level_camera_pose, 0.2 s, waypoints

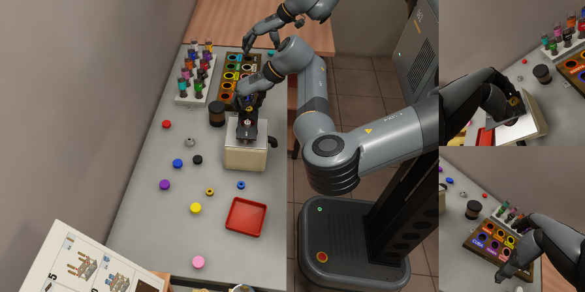R 136 646 968, -1 100 0, -99 0 17, 96, tips 17 -13 122, 29 106 123, 6 107 125, -18 107 121. L 73 663 715, 1 100 0, 100 -1 -1, 23, tips 15 -25 123, 25 -64 124, 6 -64 124, -14 -42 56. Base. Camera 1642, -2 76 65, 100 2 0
R534662492499600500401500517096t500500500i500500500m500500500r500500500 L518666429501600500600499499023t500500500i500500500m500500500r500500500 B500500500

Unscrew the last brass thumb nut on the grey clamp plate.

L518666429501600500590499456022
